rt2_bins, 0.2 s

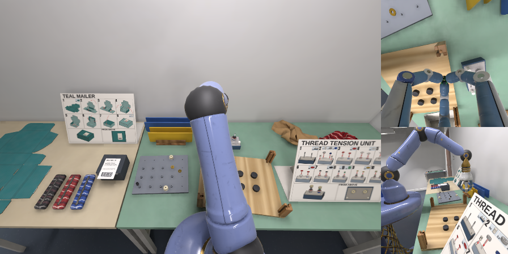R 528 -167 134, -2 0 -100, 40 -92 -1, 8, tips 0 -13 132, 10 6 132, -10 6 132. Base. Camera 18 125 789, 69 -22 -69, -31 -95 0

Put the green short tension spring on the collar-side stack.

0 139 93 129 128 128 128 255 128 128 128 129 128 129 127 128 129 128 128 128
